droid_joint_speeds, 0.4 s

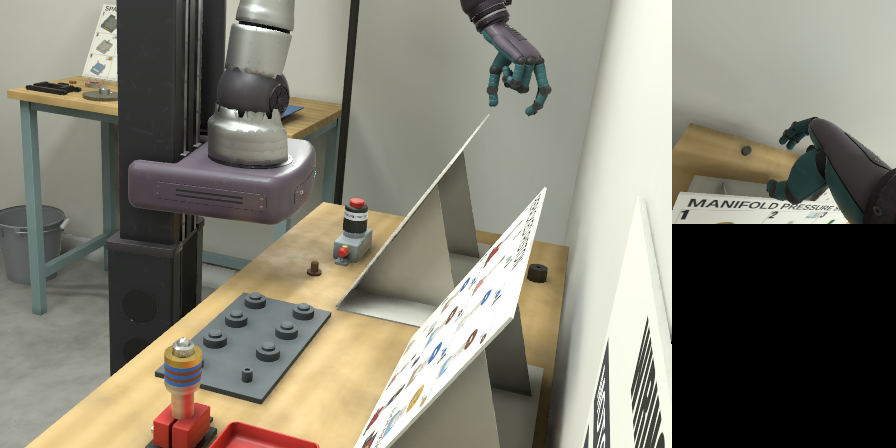R joints -63 11 -35 104 -31 51 73, 485 162 310, -2 0 -100, 89 -46 -2, 56, tips 15 11 124, 24 82 125, 6 82 125, -10 40 66, -22 39 59. Torso joints 752. Base. Camera 355 -1195 536, -11 93 -34, 99 15 8

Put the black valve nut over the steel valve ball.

[0.44, -0.13, 0.15, 0.11, 1.05, -0.50, -2.08, 0.42, 0.000, 0.000, 0.000, 0.000, 0.000, 0.000, 0.000, 0.000, 0.000, 0.000, 0.000, 0.000, 0.000, 0.000, 0.000, 0.000, 0.000, 0.000, 0.000]
